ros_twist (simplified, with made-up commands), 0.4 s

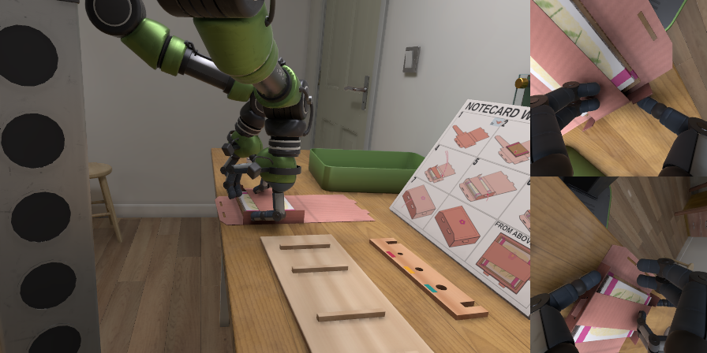R 251 -26 33, -27 52 -81, -25 77 58, 44, tips 0 -31 130, 12 31 130, -12 30 130. L 356 92 16, 5 -15 -99, -29 94 -16, 45, tips 0 31 129, 12 -31 130, -12 -31 130. Base. Camera -198 -629 307, 62 74 -26, 78 -63 5

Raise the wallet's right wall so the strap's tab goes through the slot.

right_twist: {linear: {x: 0.014, y: -0.059, z: 0.031}, angular: {x: -0.42, y: -0.13, z: 0.00}}
right_gripper: {position: 0.045}
right_thumb: {thumb_x: 0.000, thumb_y: -0.003, thumb_z: 0.000}
right_index: {index_x: 0.000, index_y: 0.000, index_z: 0.000}
right_middle: {middle_x: 0.000, middle_y: 0.000, middle_z: 0.000}
left_twist: {linear: {x: 0.002, y: 0.000, z: 0.077}, angular: {x: -0.28, y: -0.16, z: -0.19}}
left_gripper: {position: 0.059}
left_thumb: {thumb_x: 0.000, thumb_y: 0.009, thumb_z: 0.006}
left_index: {index_x: 0.000, index_y: -0.001, index_z: 0.002}
left_middle: {middle_x: 0.000, middle_y: -0.008, middle_z: 0.005}
cmd_vel: {linear: {x: 0.000, y: 0.000}, angular: {z: 0.000}}
